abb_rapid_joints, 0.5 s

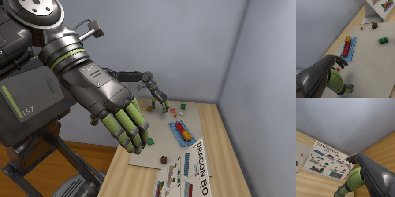R joints 106 27 -72 106 -105 103 -105, 463 -58 437, 0 0 -100, 100 0 0, 96, tips 15 -12 123, 21 106 124, 4 106 125, -13 107 122, -28 104 102. L joints -25 49 30 104 68 -62 -22, 359 486 80, 1 -1 -100, -98 19 -1, 60, tips 15 -9 124, 24 -84 126, 6 -85 125, -9 -40 66, -21 -39 60. Torso joints 443. Base. Camera 611 -230 648, -35 77 -54, 91 41 -1
T_ROB_R: MoveAbsJ [106.4,27.1,-72.0,106.3,-105.4,102.7,-105.3], vmax, fine, tool0;
T_ROB_R: g_MoveTo 96.0;
T_ROB_R: Set_thumb [14.9,-12.0,123.1];
T_ROB_R: Set_index [21.1,105.6,124.2];
T_ROB_R: Set_middle [3.9,106.3,125.3];
T_ROB_R: Set_ring [-12.5,106.7,121.6];
T_ROB_R: Set_little [-28.2,104.4,102.2];
T_ROB_L: MoveAbsJ [-25.3,48.6,30.4,103.9,67.7,-61.6,-22.2], vmax, fine, tool0;
T_ROB_L: g_MoveTo 60.4;
T_ROB_L: Set_thumb [14.6,-9.1,124.2];
T_ROB_L: Set_index [24.3,-84.4,125.7];
T_ROB_L: Set_middle [6.2,-84.6,125.0];
T_ROB_L: Set_ring [-9.5,-40.1,65.6];
T_ROB_L: Set_little [-21.2,-39.0,59.6];
Set_torso [443.2];
Set_base [0.0,0.0,0.0];

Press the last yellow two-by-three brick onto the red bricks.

T_ROB_R: MoveAbsJ [106.4,27.0,-72.1,106.2,-105.5,102.7,-105.4], vmax, fine, tool0;
T_ROB_L: MoveAbsJ [-38.9,38.2,45.7,108.1,64.1,-60.2,-19.3], vmax, fine, tool0;
T_ROB_L: g_MoveTo 60.3;
T_ROB_L: Set_thumb [14.7,-8.5,124.0];
T_ROB_L: Set_index [24.2,-84.3,125.7];
T_ROB_L: Set_middle [6.2,-84.4,125.0];
T_ROB_L: Set_ring [-9.5,-40.2,64.8];
T_ROB_L: Set_little [-21.0,-38.9,59.7];
Set_base [0.0,-0.1,0.0];
